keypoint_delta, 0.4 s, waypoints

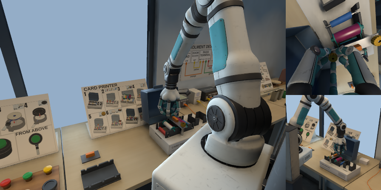R 149 426 793, 0 100 0, -77 0 -64, 33, tips 0 -24 147, 23 -8 147, 14 20 146, -14 20 146, -23 -7 147. Base. Camera 567, 0 37 93, 100 -1 0

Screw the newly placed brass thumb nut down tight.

R500500499465499507535500497t500506500i494502500m494492500r504495500l505501500 B500500500
